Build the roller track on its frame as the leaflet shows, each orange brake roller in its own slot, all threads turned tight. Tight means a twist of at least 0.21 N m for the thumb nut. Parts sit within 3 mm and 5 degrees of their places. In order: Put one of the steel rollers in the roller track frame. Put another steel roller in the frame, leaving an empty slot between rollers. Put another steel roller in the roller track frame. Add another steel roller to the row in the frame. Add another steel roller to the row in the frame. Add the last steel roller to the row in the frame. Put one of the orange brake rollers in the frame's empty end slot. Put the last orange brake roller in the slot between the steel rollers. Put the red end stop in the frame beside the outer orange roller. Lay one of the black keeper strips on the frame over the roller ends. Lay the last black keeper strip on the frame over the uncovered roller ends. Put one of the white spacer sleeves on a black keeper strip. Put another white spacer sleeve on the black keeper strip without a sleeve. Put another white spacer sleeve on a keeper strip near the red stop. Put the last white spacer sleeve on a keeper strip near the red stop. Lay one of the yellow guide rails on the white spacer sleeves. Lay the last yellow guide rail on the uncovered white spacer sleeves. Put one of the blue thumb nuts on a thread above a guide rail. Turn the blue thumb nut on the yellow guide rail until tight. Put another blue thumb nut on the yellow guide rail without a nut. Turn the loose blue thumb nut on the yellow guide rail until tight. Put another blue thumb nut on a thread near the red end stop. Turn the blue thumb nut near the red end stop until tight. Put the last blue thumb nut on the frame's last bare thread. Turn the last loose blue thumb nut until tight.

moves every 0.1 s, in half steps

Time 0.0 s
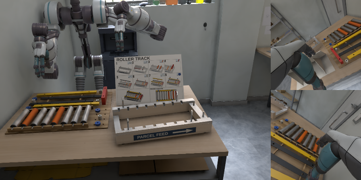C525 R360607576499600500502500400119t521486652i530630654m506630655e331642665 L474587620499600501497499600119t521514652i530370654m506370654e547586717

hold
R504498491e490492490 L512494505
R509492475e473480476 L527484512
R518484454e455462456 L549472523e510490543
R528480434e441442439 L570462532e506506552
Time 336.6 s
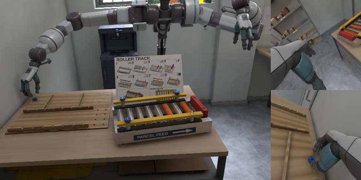C525 R331649584501600499454500411035t521531653i533586654m509586654e383555706 L653583580499600501496499600119t521514652i530370654m506370654e721585680

R500514500
R498528501498500501500
R498534501
R498530501
R498526501
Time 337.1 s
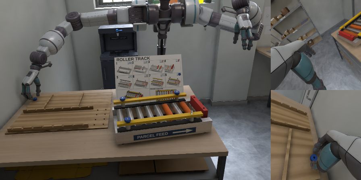C525 R331655584500600499454499411035t521531653i533586654m509586654e383554704 L653583580499600501496499600119t521514652i530370654m506370654e721585680

R500522500
R500512500
R500504500
hold
Rt500503500i500498500m500497500
Rt500504500i500496500m500496500
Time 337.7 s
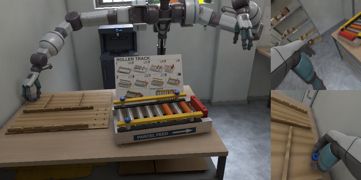C525 R331658585500600499454499411034t522531653i533585654m509585654e383554702 L653583580499600501496499600119t521514652i530370654m506370654e721585680

hold
Rt500503500i500496500m500496500
Rt500503500i500496500m500496500
Rt500503500i500496500m500496500
Rt500499500i500501500m500496500
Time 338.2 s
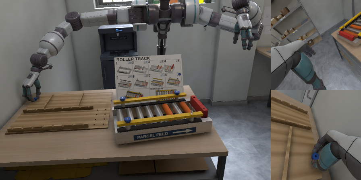C525 R331658585500600499454499411023t522535653i534580655m509579654e383554702 L653583580499600501496499600119t521514652i530370654m506370654e721585680

Ri500499500m500501500
Rt500505499i500498499m500499499
Rt501510498i499496499m500498499
R500490500t500506499i500498500m500498500
R500472500i500497499m500498499
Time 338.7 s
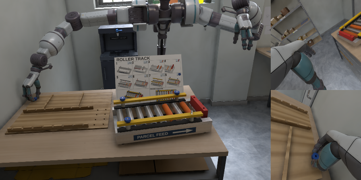C525 R330657584500600499454499411022t522537653i534580655m509579654e383554703 L653583580499600501496499600119t521514652i530370654m506370654e721585680

R511452496500498500500t500505499i500496499m500497499
R532440487500494500500t501506499i499496499e501506527
R555444476502490499500t501507498i499496499m500496499e502506517
R580460463502484499500t501508498e500502504
R596476454502480499500t501509498i499495499e502498495
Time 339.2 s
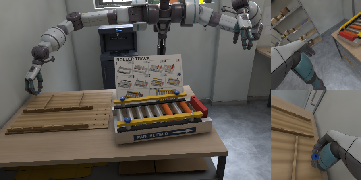C525 R341644580500600499460499408021t521537653i534579654m509578654e383555708 L653583580499600500496499600119t521514652i530370654m506370654e721585680

R599480452500480500500m500496498e498498488
R600482454502480499500t501510498i499494499m500495498e498496483
R601478456501480497500e497496479
R601480456499480498500t501511497
R601480456499480498500
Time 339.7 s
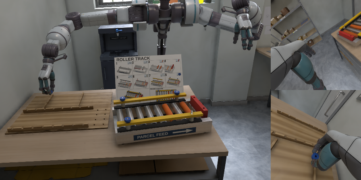C525 R368639568500600499478499403021t521537653i533578655m509578654e383554703 L653583580499600501496499600119t521514652i530370654m506370654e720585680

R602480453501478497500
R600480454501478497500
R600480454500480500500
R600478454500480500500
R601480456501480497500
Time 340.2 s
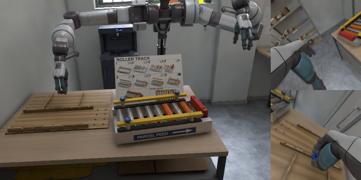C525 R395633555500600500497500400021t521537653i534579655m509578654e382551691 L653583580499600501496499600119t521514652i530370654m506370654e720585680

R598480455501480497500
R600478454499480498500
R600478454500480500500
R601480456500480500500
R600480454500480500500
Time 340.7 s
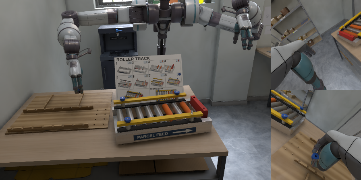C525 R421628544501600500515500401021t521537653i534579655m509578654e384548675 L653583580499600501496499600119t521514652i530370654m506370654e721585680

R600480454499480498500e514482426
R600482454499480498500e518478424
R600482454499480498500e520480425
R601488456502480499500e527484417
R603490455500480500500e530484417
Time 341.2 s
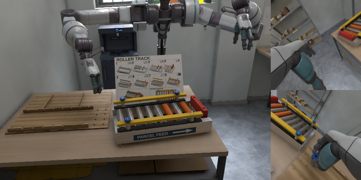C525 R448624531501600501533500406021t521537653i534579655m509578654e389544655 L653583580499600501496499600119t521514652i530370654m506370654e721585680

R602496453500480500500e535486414
R601500456500480500500e537492418
R602492453499480498500e541488421
R601498456499480498500e545490420
R602498453499480498500t502510498i499494498e552490416
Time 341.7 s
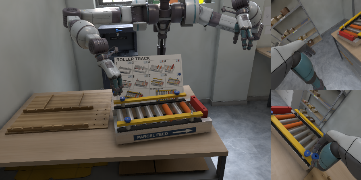C525 R475623519501600501550501413021t521537653i534579655m509578654e399540632 L653583580499600501496499600119t521514652i530370654m506370654e721585680

R602498453500480500500
R603498455498480501500
R603496455497480499500
R601500456499480498500e568502424
R600498454499480498500e571502426
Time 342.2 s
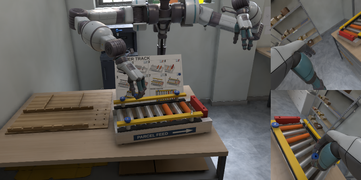C525 R502622507501600502565501424021t522537653i533578654m509578654e416540611 L653583580499600501496499600119t521514652i530370654m506370654e721585680

R602496453497480499500e573506430
R603500455498480501500e577514432
R603498455498480501500e582516437
R603496455499480498500e585518439
R601498456499480498500e590520444
